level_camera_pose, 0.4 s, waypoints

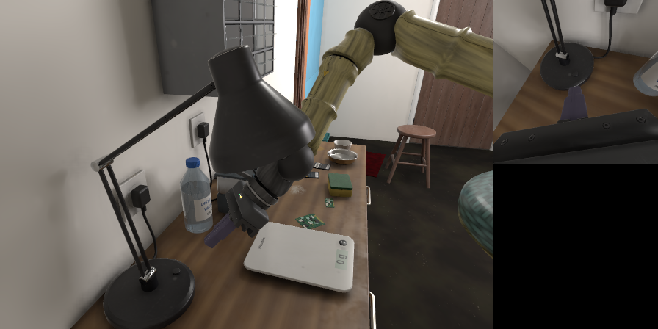R -76 383 479, -71 69 -15, -21 0 98, 0. Camera 471, -1 42 91, 100 2 0
R481596370429569485479500598000

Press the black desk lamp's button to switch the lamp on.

R469600366429569485478499598000
